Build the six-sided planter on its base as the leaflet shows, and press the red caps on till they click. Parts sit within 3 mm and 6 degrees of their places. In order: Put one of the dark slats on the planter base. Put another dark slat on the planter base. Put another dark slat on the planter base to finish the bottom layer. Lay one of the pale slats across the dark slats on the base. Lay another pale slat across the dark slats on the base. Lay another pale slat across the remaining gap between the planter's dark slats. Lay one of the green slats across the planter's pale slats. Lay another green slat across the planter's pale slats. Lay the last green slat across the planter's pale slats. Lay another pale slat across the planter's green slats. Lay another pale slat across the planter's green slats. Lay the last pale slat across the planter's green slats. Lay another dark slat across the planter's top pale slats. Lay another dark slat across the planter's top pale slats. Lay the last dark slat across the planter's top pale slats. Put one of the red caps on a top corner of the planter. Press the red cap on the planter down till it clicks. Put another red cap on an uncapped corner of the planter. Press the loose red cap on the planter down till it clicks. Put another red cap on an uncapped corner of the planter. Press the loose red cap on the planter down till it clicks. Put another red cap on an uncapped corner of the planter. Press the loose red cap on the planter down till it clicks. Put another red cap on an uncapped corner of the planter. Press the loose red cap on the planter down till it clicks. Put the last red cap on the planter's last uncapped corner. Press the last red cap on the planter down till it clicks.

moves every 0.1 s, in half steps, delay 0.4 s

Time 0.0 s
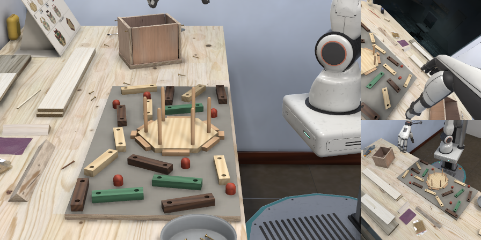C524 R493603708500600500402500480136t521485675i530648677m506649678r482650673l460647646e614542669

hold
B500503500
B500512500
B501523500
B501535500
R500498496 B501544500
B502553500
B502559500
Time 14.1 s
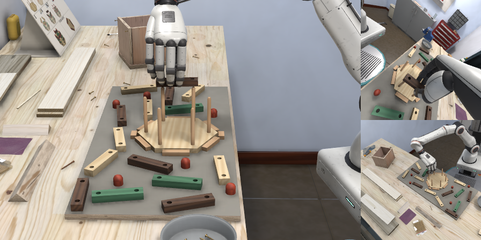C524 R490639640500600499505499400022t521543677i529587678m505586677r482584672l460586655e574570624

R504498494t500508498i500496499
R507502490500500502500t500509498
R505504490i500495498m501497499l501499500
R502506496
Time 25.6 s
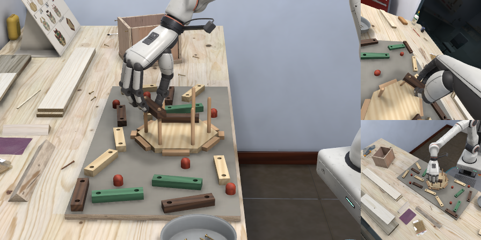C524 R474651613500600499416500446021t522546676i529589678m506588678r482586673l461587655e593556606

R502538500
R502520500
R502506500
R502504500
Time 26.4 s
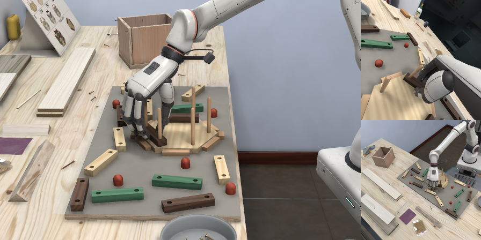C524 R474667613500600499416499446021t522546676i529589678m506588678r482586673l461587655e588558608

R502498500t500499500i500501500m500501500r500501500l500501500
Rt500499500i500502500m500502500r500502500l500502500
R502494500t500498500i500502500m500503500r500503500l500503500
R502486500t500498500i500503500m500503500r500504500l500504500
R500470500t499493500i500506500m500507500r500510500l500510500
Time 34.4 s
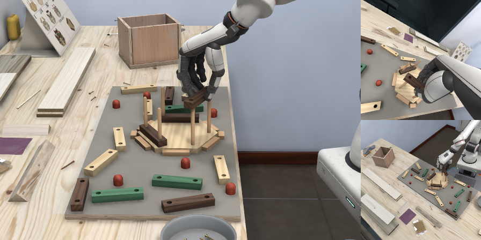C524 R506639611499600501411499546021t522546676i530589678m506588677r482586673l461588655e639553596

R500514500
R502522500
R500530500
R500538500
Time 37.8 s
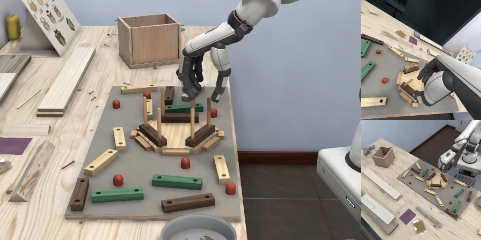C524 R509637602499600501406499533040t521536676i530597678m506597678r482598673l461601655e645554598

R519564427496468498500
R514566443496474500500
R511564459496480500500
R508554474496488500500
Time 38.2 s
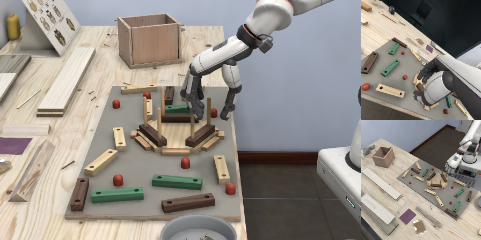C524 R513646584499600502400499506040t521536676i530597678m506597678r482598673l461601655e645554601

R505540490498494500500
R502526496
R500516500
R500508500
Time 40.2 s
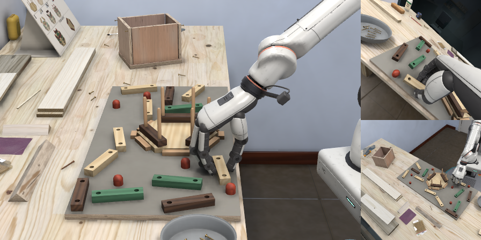C524 R517671571500600500401500487022t521543676i530586678m506586677r482584673l461586656e634552599

R497440510500496502500t501515496
R497420520500490500500i500491497
R496418536500488500500t500513497
R493424552500486500500t500512497
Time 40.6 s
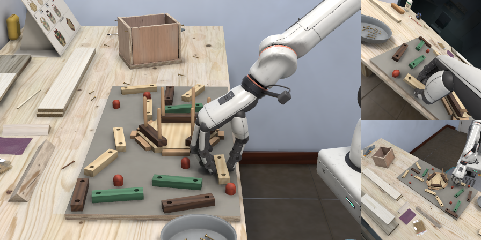C524 R517668572500600500401500487021t522544676i530587678m505585677r482583673l461583656e636552600

R488432567500484498500i500492498m501498500
R485440577500482498500t500512497
R485452585500480498500t499511497
R486460591500480500500i499493498
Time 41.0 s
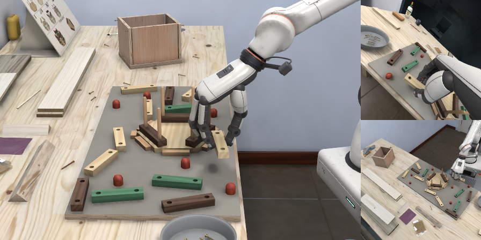C524 R516652579499600499402499478021t522543676i530586678m505585677r482582673l461583656e645554598

R486468591500482500500t499510498i499494498
R484472595502482498500t499509498m500499499
R484482595502484498500
R484488593500484498500t499508498i500495499
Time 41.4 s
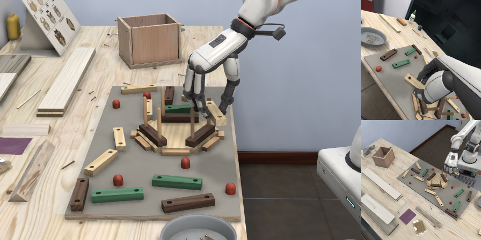C524 R513641596499600499407498464021t522543676i530586678m506585678r482582673l461583656e640553593

R486494585500486498500t499509498
R487502573502488498500
R491508552
R494514534502496500500
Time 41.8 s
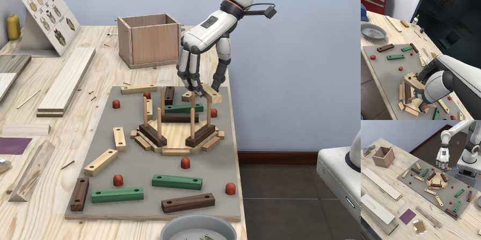C524 R509636617499600498412498452022t521542677i530586678m506585677r482582673l461583656e627551594

R499514516t499508498
R502512504
R502508498
R500504498t498507498
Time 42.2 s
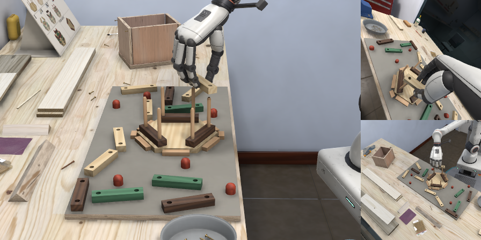C524 R507637629499600499416498446022t521542677i530586678m506585677r482582673l461583656e618551599

R500502500
hold
Rt499509498i500496499
hold
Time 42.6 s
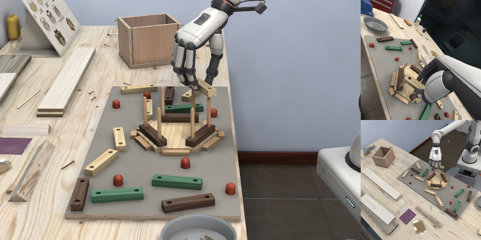C524 R507639630499600499416499446022t521542677i530586678m506585677r482582673l461583656e617551600

hold
R498502498500502498500
R496504496500502496500
R498506496
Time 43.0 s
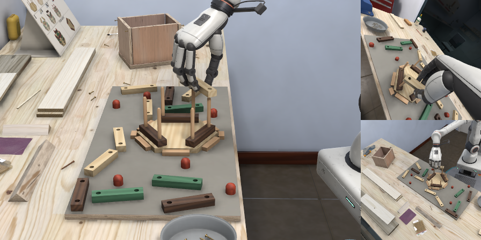C524 R507640630499600499416499446022t521542677i530586678m506585677r482582673l461583656e617551600

R500508498
R500512500
R500516500
R502520500
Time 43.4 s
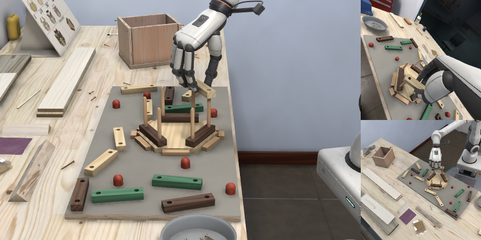C524 R506641629501600499415500447022t521542677i530586678m506585677r482582673l461583656e617551600

R502526500t499508498m499500500
R502536500
R502544500
R502544500
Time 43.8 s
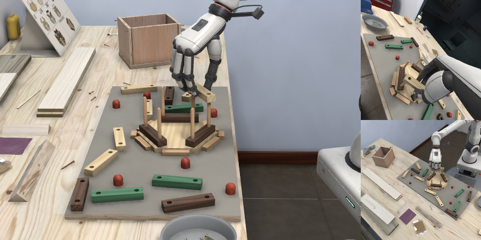C524 R506645629501600499415500447022t521542677i530586678m506585677r482582673l461583656e616551601

R502542500
R500538500
R502536500
R502528498
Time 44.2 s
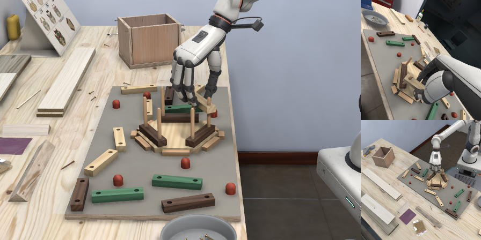C524 R506654629501600499416500447022t521542677i530586678m505586677r482582673l461583656e613551602

R502516498
R502510500
hold
R500502500
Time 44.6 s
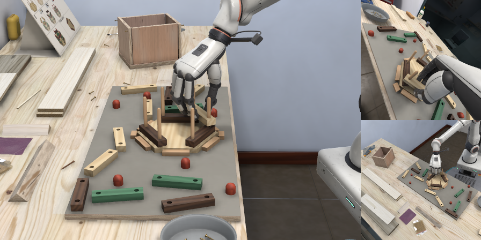C524 R506662629501600499415500447022t521542677i530586678m505586677r482582673l461583656e610552604

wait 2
Rt499506499
Rt500502500i500499500r500499500
R502500500t500499500i500501500m500501500r500501500l500501500
Rt500499500i500502500m500502500r500502500l500502500
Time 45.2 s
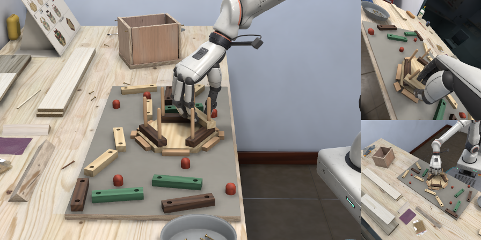C524 R506663629501600499415500447024t521541677i530587679m505586677r482583674l461584656e610552604

R500496500t500498500i500502500m500503500r500502500l500503500
R500488500t500498500i500502500m500503500r500503500l500503500
R500472500t500495500i500507500m500506500r500507500l500507500
R502456500t500495500i500509500m500508501r501510499l500513500
R500432500t501497500r500511499l501511500
R500416502500502500500t501500500l500508499
R499414514500510498500m501502500r500503500
R500426532500518498500
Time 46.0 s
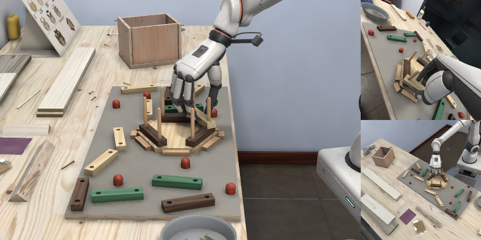C524 R506659629500600499415500447034t521537677i530592679m505592677r482589673l461590656e612552603

R498458558500526500500
R497490578500532500500
R496510586500534500500
R497518584500534500500
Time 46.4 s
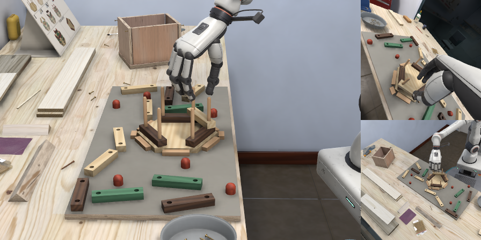C524 R506641632501600500413500451040t521536677i530598679m506597678r482598673l461601655e617551600

R499522582502536500500
R499526580504536500500
R499526578504534500500
R499528578504534500500
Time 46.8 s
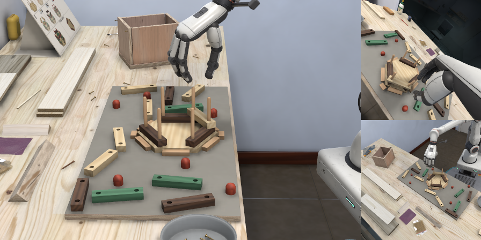C524 R505639648500600498404500473040t521536677i530598679m506598678r482598673l461601655e615551603

R497532578504536500500
R497536580504536500500
R499538580504536500500
R499542580504534502500
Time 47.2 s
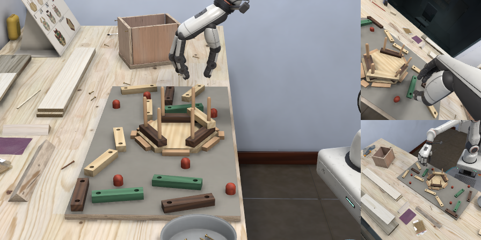C524 R505645666501600498400501500040t521536677i530598679m506598678r482598673l461601655e611552607

R497544572504528502500
R498544560504524500500
R499540540504516500500
R501532522504508500500
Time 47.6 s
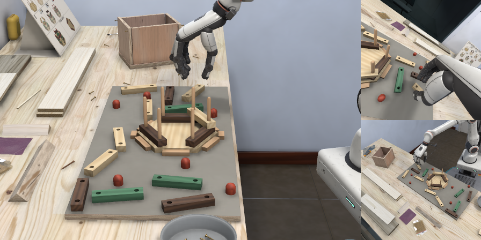C524 R504653684501600498404501527040t521536677i530598679m506598678r482598673l461601655e605554614

R501522508
R502514500
R500506498
R500504498
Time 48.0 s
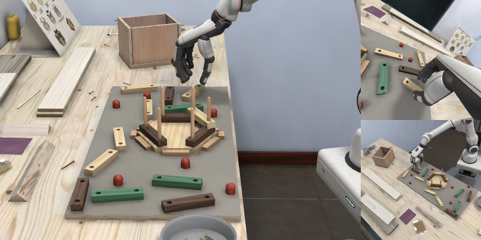C524 R503662695500600498409501541040t521536677i530598679m506598678r482598673l461601655e601556619

hold
hold
hold
hold
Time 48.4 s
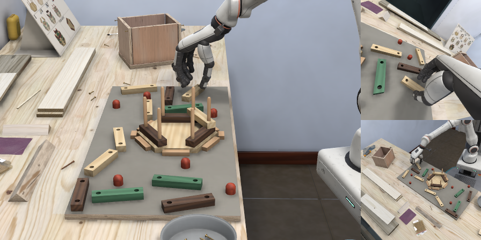C524 R503665696500600500409501542040t521536677i530598679m506598678r482598673l461601655e600557620

hold
hold
R502496498
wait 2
R500500498
R500502498t500504500i500495500m500497500r500497500l500497500
R500516500t500506500i500493500m500491500r500492500l500492500
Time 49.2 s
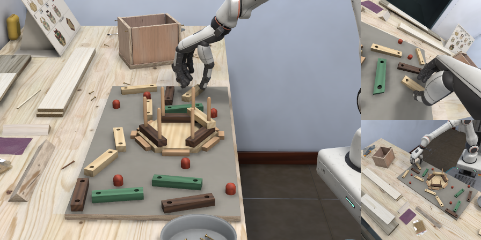C524 R503665696500600500409500542040t521536677i530598679m506598678r482598673l461601655e600556620

R500528500502498502500t500506500i500493500m500490500r500494500l500490500
R500528498t500505500i500493500m500494500r500495500l500495500
R500518498t500504500m500497500r500496500l500497500
R500510498t500501499i500497499r500495500l500497500
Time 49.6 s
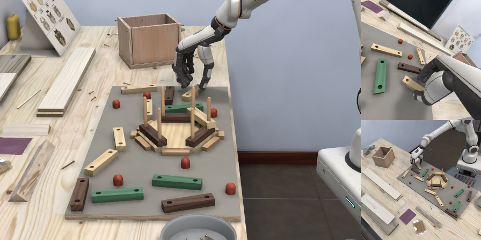C524 R503668696500600500409500542030t522540677i530592679m506591678r482592673l461595655e600557620

Rt500507498i500496498m500498499r500493500l500493500
hold
Rt501511498i500495499m500498499r500499500
Rt501516496i499492498m500497499r500498499
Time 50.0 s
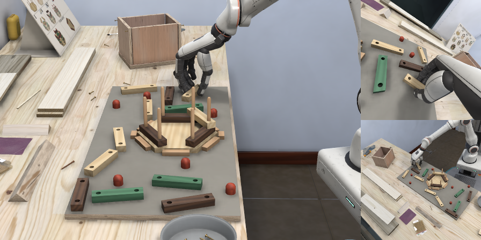C524 R503671696499600500409499541023t522542677i530588679m506587678r482587673l461590655e599557621

R500500498
R500484498t501513497m500496499l500499500
R498462494t500510497i500494498m500497499
R488440471t500508498m500498499r501499500
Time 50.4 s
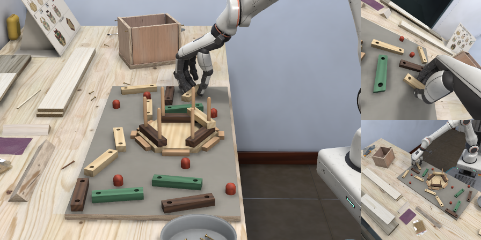C524 R503671696500600500409500541022t522543677i530587678m506586678r482584673l461585655e599557621

R478434444500502500500
R469432426i500495499m500498500
R465438420500502500500t500510498i500494499r500498499
R465444418
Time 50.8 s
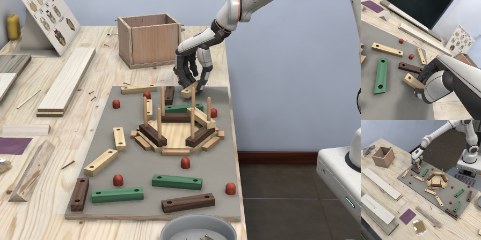C524 R502664694499600500409499541021t522543676i530587678m506586678r482584673l461584655e601556618

R463446415498502500500t500509498m500498499
R463448415t500507498i500495498r500499500
R463450413t500506499i500496499
R464454411500502500500t500505499i500497499m500499500
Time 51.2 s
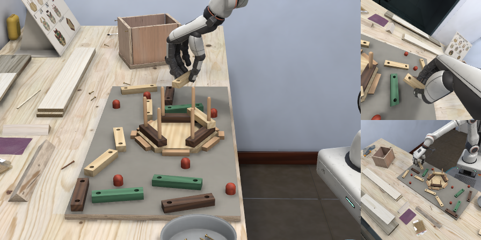C524 R495650676499600501410499543021t522543677i530587679m506586678r482584673l461584655e606553608

R460456409
R460462407498502500500
R462470409t500504499
R465482418i500498499
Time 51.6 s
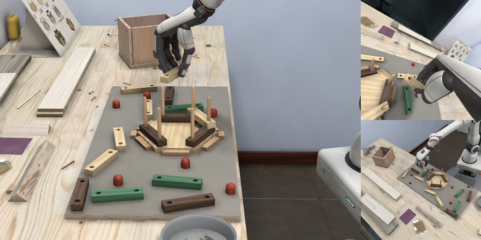C524 R486638655499600501411499545022t522543677i530587678m506586678r482584673l461584655e610552603

R470498430498500502500
R481516455
R490526475t499506498i500497499
R497524492498500500500t499507498
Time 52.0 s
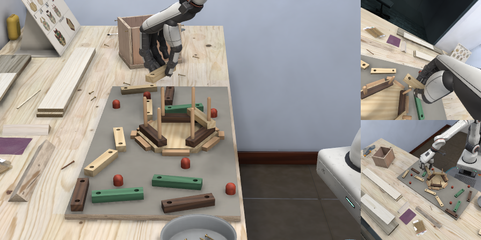C524 R478633638500600501411499546022t522542677i530587678m506586678r482584673l461584655e609552600

R500514498i499496499
R502506500t500509498i499495499m500498499r500498499
R502504502t500510498
R502502502
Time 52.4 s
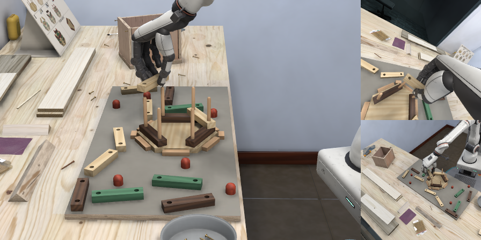C524 R475637631499600501411499547022t522543677i530587678m506586678r482584673l461584655e607552600

Rt500509498
Rt500508498
R502500500t500507498i500495499
Rt499506498m500499499
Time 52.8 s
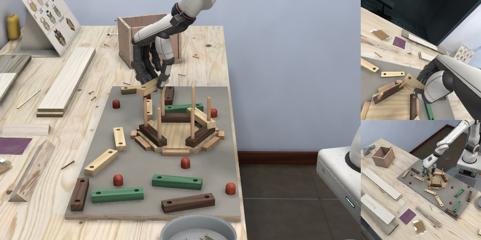C524 R475639631499600500411499547021t522544677i530587678m506586678r482584673l461584655e606552600

Ri500496499
Rt499506499r500499500
Rt500508499i500496499
Rt500510498i500495499m500498500
R502500500t500509498r500498499
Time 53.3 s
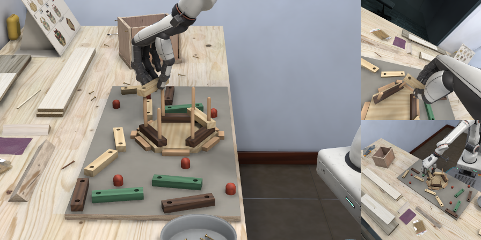C524 R475639631499600500411499547022t522543676i530587678m506586678r482583673l461584655e606552600

R502504502498498500500t500507498i500496499
R502508502t499505499m500499500
R502512500t499504499i500497499r500499500
R502514498t499503499
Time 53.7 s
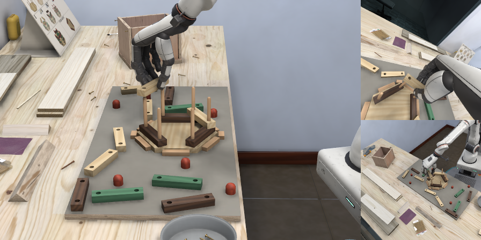C524 R475639631499600500411499547022t522543677i530587679m506586678r482584673l461584655e606552600

R502514500i500498499
R502518500t499503499
R502526500t499504499
R502538500t499506499i500497499m500499499
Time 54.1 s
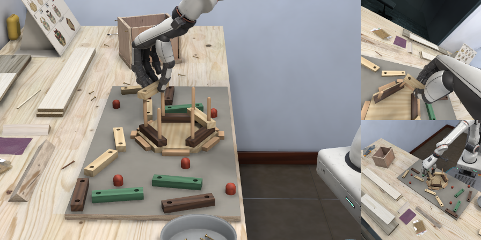C524 R475642631499600499411500546023t521542677i530587679m506586678r482584673l461584655e606552601

R502544500t500507498i500496499
R500542500t500508498
R502540500
R502540500t500509498i500495499
